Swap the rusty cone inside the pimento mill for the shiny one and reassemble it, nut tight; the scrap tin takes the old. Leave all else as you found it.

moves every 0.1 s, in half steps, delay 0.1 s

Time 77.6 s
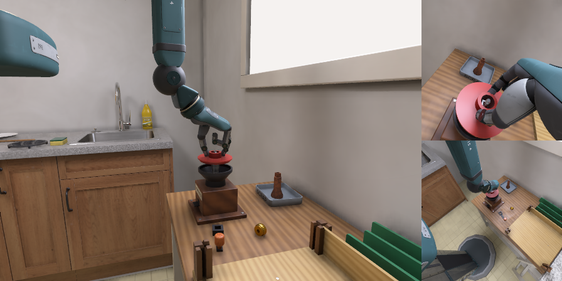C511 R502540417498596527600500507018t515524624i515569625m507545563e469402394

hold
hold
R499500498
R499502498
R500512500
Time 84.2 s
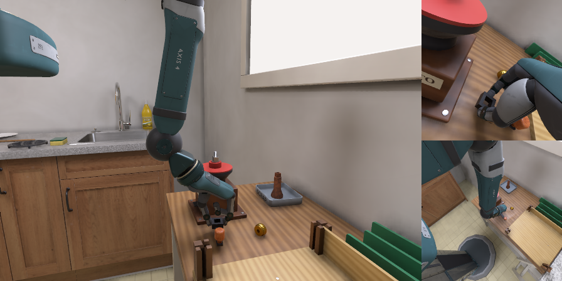C511 R503573388500599512600500503010t515528624i516564625m507544569e483434379

R502398527500494500500m500500497
R502402535500490500500
R502404546500488502500t504530488m500500497
R502408554500486502500
R502414562500484500500
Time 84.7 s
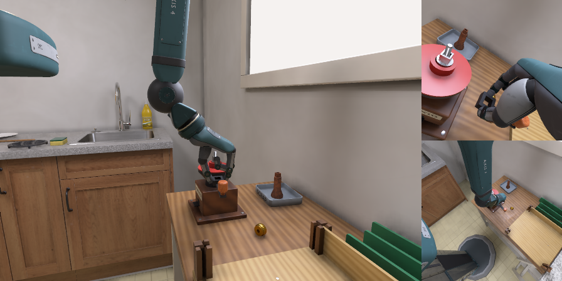C511 R504548395499599512600500509010t515529624i517564625m507544565e476408383

R498422569500484500500m500501499
R497430575500482500500
R494446570500484500500
R494468558500486500500
R495492538
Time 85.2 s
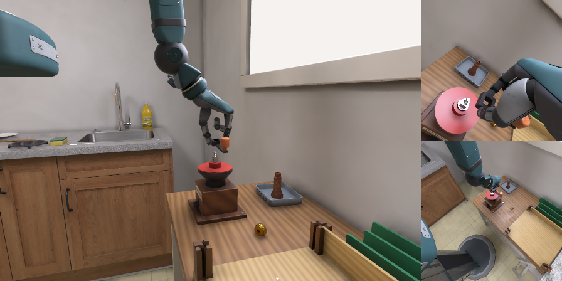C511 R503528412497599512597500524011t515529624i517564625m507545563e463390389

R498512518
R499516506
R500508502500500500500
hold
hold
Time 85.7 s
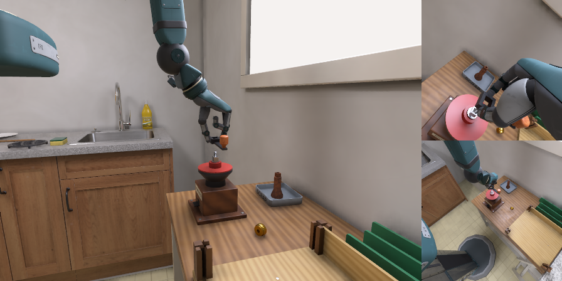C511 R502529418497599512596500528011t515529624i517564625m507545563e462391392

R500500498
hold
hold
R500500498
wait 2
R502516499502504500500
R503534497506508501500t505530488
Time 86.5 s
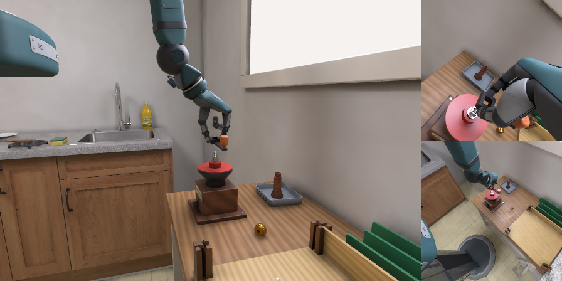C511 R502529417497599512596500527011t515529624i517564625m507545563e462391392

R503544497
R500542498
R500532498
R499522498500500500500
R500512498
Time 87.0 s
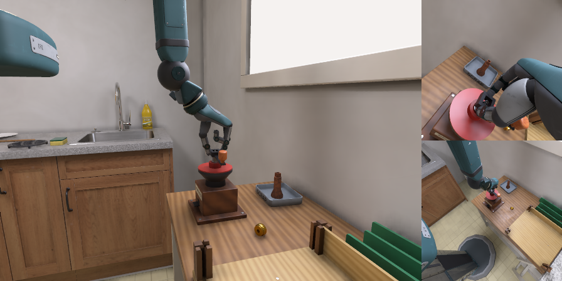C511 R503539417497599514597500524011t517528624i517564625m507545563e468400394

hold
hold
hold
R500508498500502502500
R500508498503506503500
R499508498505508503500
